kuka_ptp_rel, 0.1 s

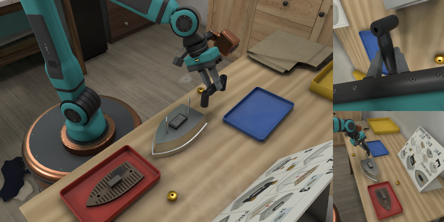R joints -28 -11 121 -18 41 -58, 591 230 104, 54 6 -84, -83 -9 -55, 26. Camera 1006 -390 668, -53 51 -68, 70 71 -1

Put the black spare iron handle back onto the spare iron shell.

PTP_REL {A1 2.54, A2 -0.25, A3 -0.68, A4 2.15, A5 0.38, A6 -3.85}
GRIP(13.3)
